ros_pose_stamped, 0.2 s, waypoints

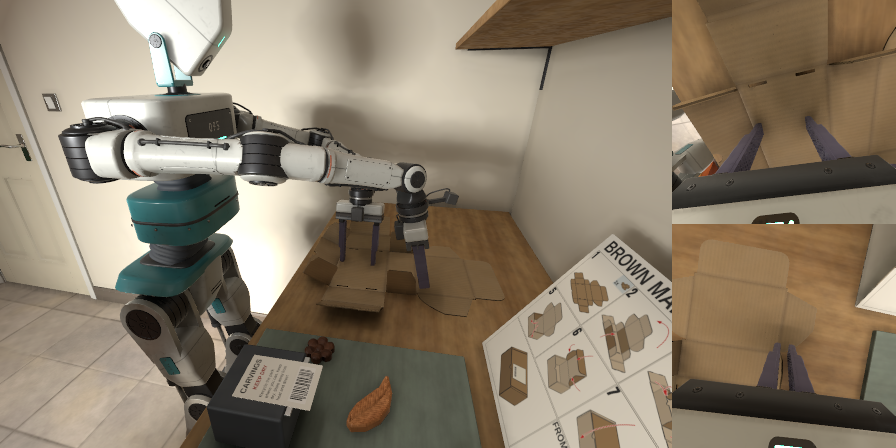R 668 -65 49, 22 0 -98, -1 -100 0, 14. L 494 67 17, -1 -17 -99, 100 -10 0, 78. Base. Camera 581 -743 493, -17 90 -41, 98 18 -1
right_pose: {position: {x: 0.6680, y: -0.0647, z: 0.0488}, orientation: {x: -0.994, y: 0.003, z: -0.111, w: 0.000}}
right_gripper: {position: 0.0140}
left_pose: {position: {x: 0.4939, y: 0.0671, z: 0.0165}, orientation: {x: 0.739, y: 0.668, z: -0.062, w: 0.058}}
left_gripper: {position: 0.0785}
base: {forward: 0.0000, left: 0.0000, turn_left: 0.000}

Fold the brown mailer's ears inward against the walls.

right_pose: {position: {x: 0.6702, y: -0.0653, z: 0.0483}, orientation: {x: -0.993, y: 0.004, z: -0.117, w: -0.001}}
left_pose: {position: {x: 0.4939, y: 0.0670, z: 0.0056}, orientation: {x: 0.739, y: 0.669, z: -0.057, w: 0.062}}
left_gripper: {position: 0.0781}
base: {forward: -0.0005, left: 0.0000, turn_left: 0.000}
